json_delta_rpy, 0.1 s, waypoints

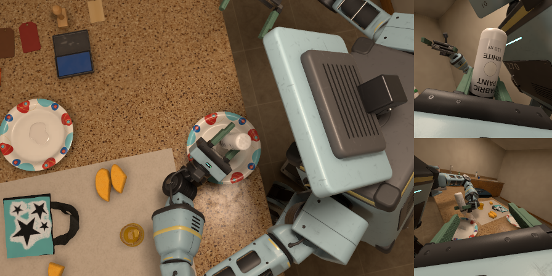R 441 -65 314, -10 99 -7, 89 12 43, 110. L 312 147 179, -24 -93 28, -91 12 -40, 41. Camera 245 419 1303, 11 -19 -98, -84 -55 1

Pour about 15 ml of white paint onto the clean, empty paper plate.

{"right": {"position": {"x": -0.6, "y": 0.1, "z": -0.1}, "rotation": {"roll": 0.0, "pitch": 0.0, "yaw": -0.1}}, "left": {"position": {"x": -1.0, "y": 0.2, "z": 0.0}, "rotation": {"roll": -0.8, "pitch": 0.3, "yaw": 0.2}, "grip": 0.28}}
